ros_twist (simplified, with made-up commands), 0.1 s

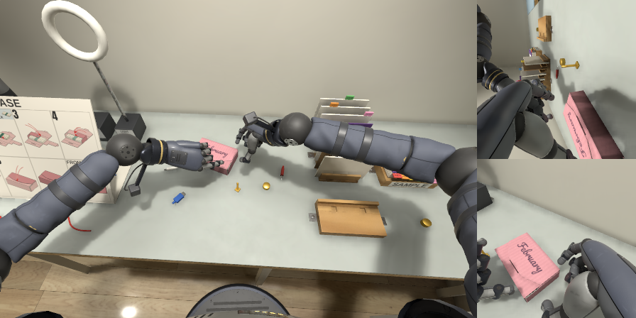R 542 -18 881, -14 48 -86, 99 13 -9, 41, tips 15 11 117, 15 90 122, 6 44 74, -10 40 66, -21 39 59. L 520 91 885, 68 -31 -67, 40 91 -1, 67, tips 15 9 124, 15 -103 125, 6 -43 74, -10 -40 66, -21 -39 59. Base. Camera 124 -2 1410, 59 -2 -81, -3 -100 0

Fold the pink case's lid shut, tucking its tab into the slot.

right_twist: {linear: {x: -0.079, y: -0.096, z: 0.092}, angular: {x: 0.00, y: 0.00, z: 0.00}}
right_gripper: {position: 0.069}
right_thumb: {thumb_x: 0.010, thumb_y: -0.041, thumb_z: -0.006}
right_index: {index_x: 0.004, index_y: 0.022, index_z: -0.005}
right_middle: {middle_x: 0.000, middle_y: 0.000, middle_z: 0.000}
right_ring: {ring_x: 0.000, ring_y: 0.000, ring_z: 0.000}
right_little: {little_x: 0.000, little_y: 0.000, little_z: 0.000}
left_twist: {linear: {x: -0.109, y: 0.048, z: 0.067}, angular: {x: 0.00, y: 0.00, z: 0.00}}
left_gripper: {position: 0.071}
left_thumb: {thumb_x: 0.000, thumb_y: 0.000, thumb_z: 0.000}
left_index: {index_x: 0.000, index_y: 0.000, index_z: 0.000}
left_middle: {middle_x: 0.000, middle_y: 0.000, middle_z: 0.000}
left_ring: {ring_x: 0.000, ring_y: 0.000, ring_z: 0.000}
left_little: {little_x: 0.000, little_y: 0.000, little_z: 0.000}
cmd_vel: {linear: {x: 0.000, y: 0.000}, angular: {z: 0.00}}
